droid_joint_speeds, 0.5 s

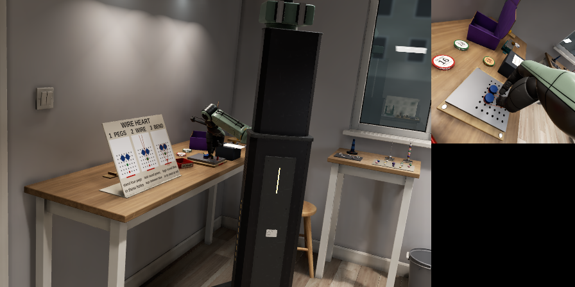R joints -50 -6 115 -37 -97 75, 420 216 68, 5 5 -100, 85 -53 2, 0, tips 20 43 148, 21 70 150, 8 52 90, -13 49 80. Torso joints 764. Base. Camera -1837 470 581, 97 -12 -20, -10 -99 9

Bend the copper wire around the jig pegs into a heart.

[-0.02, 0.00, -0.06, -0.08, 0.05, 0.03, 1.00, 0.000, 0.000, 0.000, 0.000, 0.000, 0.000, 0.000, 0.000, 0.000, 0.000, 0.000, 0.000, 0.000, 0.000, 0.000, 0.000]
